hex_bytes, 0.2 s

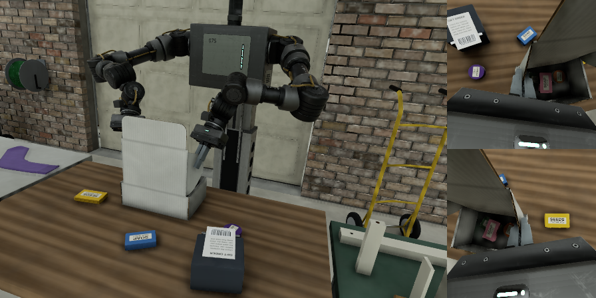R -304 348 861, 4 80 -60, -100 -1 -7, 2. L -61 347 785, -36 80 -48, -79 1 62, 2. Base. Camera 531, 2 35 94, 100 -7 0

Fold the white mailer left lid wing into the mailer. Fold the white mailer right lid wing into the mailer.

7CC79E7FE6D97E9968FFF7CE8677FF8EC7F869AFF5800800800
